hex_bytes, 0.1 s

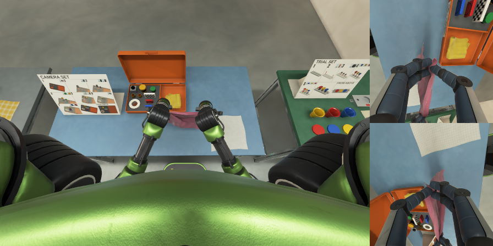R 100 724 329, 1 98 21, -12 21 -97, 0, tips 0 -7 143, 12 6 145, -12 5 145. L -103 726 344, 2 98 21, -1 -21 98, 0, tips 0 6 142, 12 -7 144, -12 -7 145. Base. Head 0 69. Camera 953, 0 93 36, 100 0 0

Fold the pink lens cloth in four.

8028467F37E68027FEFF88008008008008008008008008008007BC7FC81B7FC7FFFFF800800800800800800800800800800800800800800
